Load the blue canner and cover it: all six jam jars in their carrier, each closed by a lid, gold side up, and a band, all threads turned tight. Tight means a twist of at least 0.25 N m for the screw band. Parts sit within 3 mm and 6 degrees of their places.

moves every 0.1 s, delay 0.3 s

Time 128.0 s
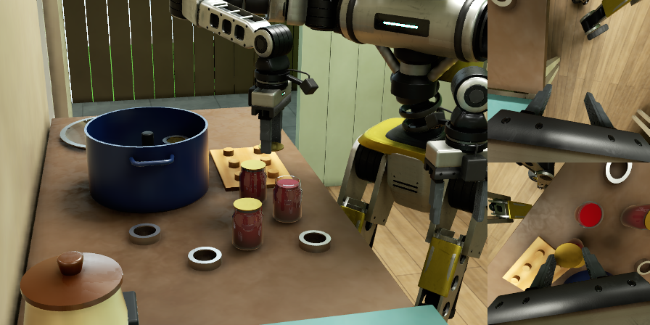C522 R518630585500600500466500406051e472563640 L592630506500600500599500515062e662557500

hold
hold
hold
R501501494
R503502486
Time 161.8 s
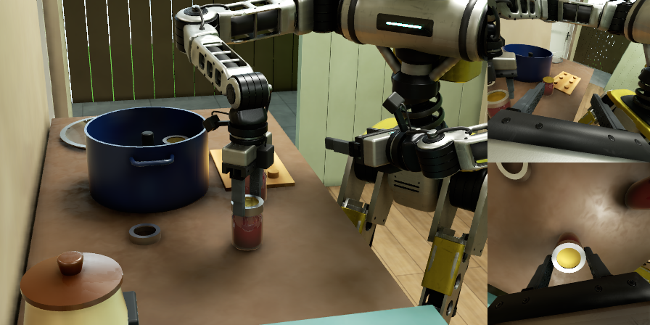C522 R506641539500600500544500590058e479574605 L552612554447517583584500554088e647578497

R500487500500498500500
R500470500500488500500
R500457501500476500500
R499449504500462500500
R499448507500451499500
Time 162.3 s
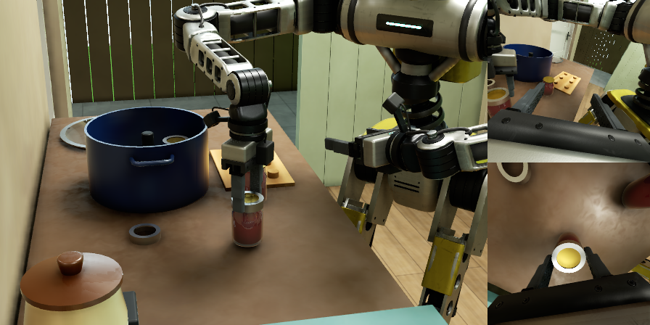C522 R506638539500600500542500591058e479573605 L552612554447517583584500554088e647578497

R499449512500445499500
R498452518500444500500
R497460526500444500500
R497470531500444500500
R498483528500444500500e494494524
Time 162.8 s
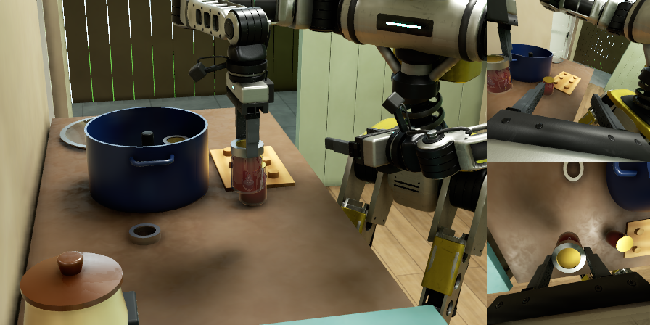C522 R505611543500600500464500593058e477562609 L552612554447517583584500554088e647578497

R498492520500444500500 L499500500
R499498510500444500500 L493500497
R499500503500444499500 L485500494
R500500499500444499500 L470501491
R500499499500444500500 L457501488
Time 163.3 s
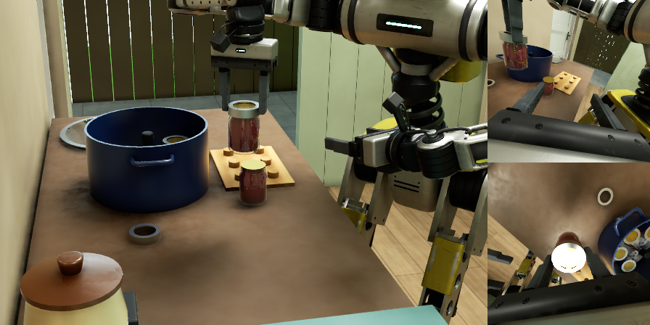C522 R504600557499600500401499517058e474558620 L551612554447517583584500554088e647578497

R500499500500444500500e500501498 L447500489e451502500
R500500500500444500500 L443500493e447501504
R500499500500444500500 L442500500
R501499500500444500500 L443500508
R501499500500444499500 L449500519
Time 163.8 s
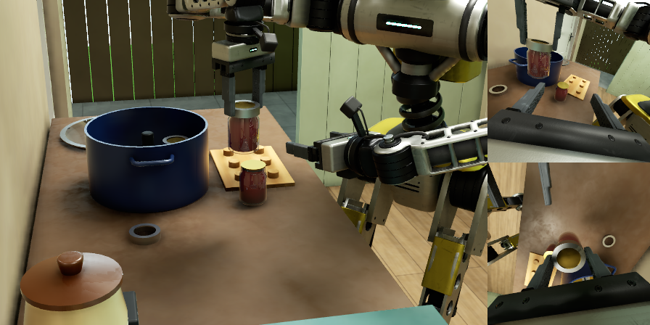C522 R504600557500600500435500424058e474560621 L531613549447517583585500553088e631579496

R500500500500446499500e500500500 L458500526
R500499500500456500500 L471500523
R500498500499468500500 L484500516500499500465
R500499500500482500500 L494500508
hold
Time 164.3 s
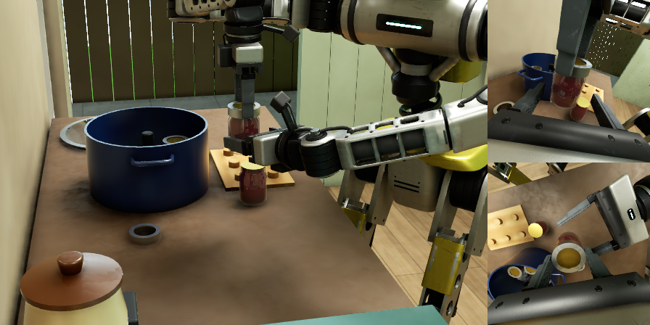C522 R504601556500600500528500404058e474562620 L504612557448517583585500553088e604582503

L500500501
L500500501499500500493
hold
hold
R501499500500518500500
R501500500500537500500 L500500501500500500504
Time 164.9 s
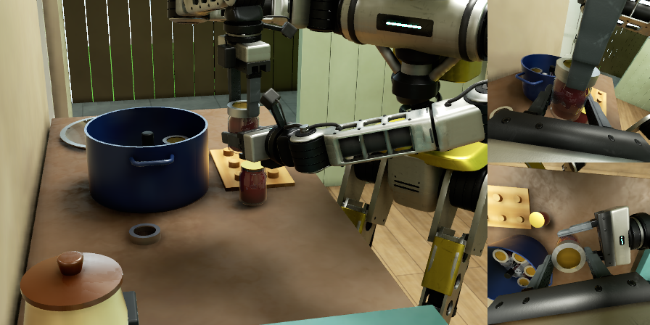C522 R504600557500600500549500413058e474562620 L502612559447517583584500554057e600583505

R501500500500548500500
R500500499500553500500 L500500500
R500499499500556500500
R500499500500557500500
R500500500500557500500e500494502
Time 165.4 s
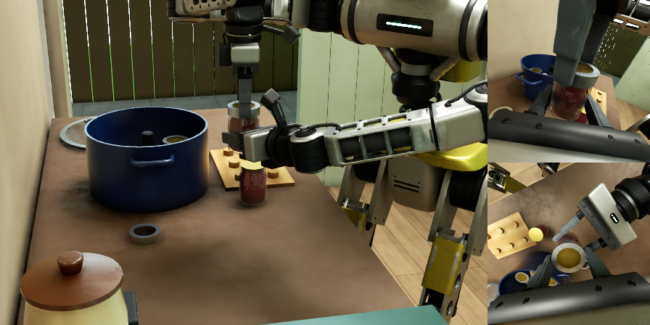C522 R504601557500600500497500400058e474562620 L502613560447517583584500554057e600583505

R500500500500557500500
R500499500500557500500
R500499500500557500500
R500499500500557500500
R500500500500556500500
